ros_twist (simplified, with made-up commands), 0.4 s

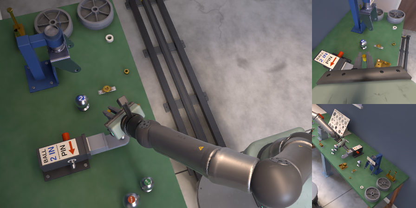R 537 -318 193, 35 -70 -63, -90 -44 -1, 12. Base. Camera 600 132 1239, -19 -37 -91, -94 32 6

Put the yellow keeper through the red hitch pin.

twist: {linear: {x: 0.186, y: 0.113, z: 0.017}, angular: {x: -0.01, y: 0.00, z: -0.47}}
gripper: {position: 0.009}
cmd_vel: {linear: {x: 0.000, y: 0.000}, angular: {z: 0.000}}
